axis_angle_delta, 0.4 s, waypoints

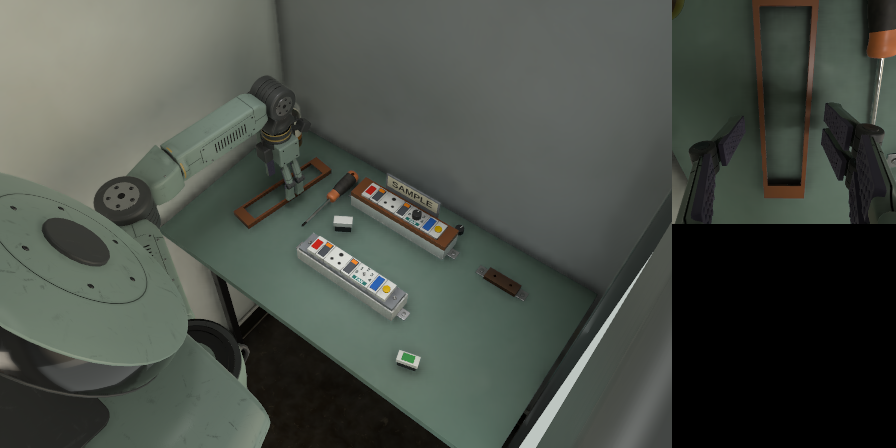R 721 343 47, 0 0 -100, -13 -99 0, 74. Base. Camera 94 -374 1130, 45 40 -80, 65 -76 -1

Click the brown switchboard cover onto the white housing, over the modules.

position: 0.0 0.0 -2.4; rotation: -0.12 -0.95 -0.29 0.1
base: 0.0 0.0 0.0
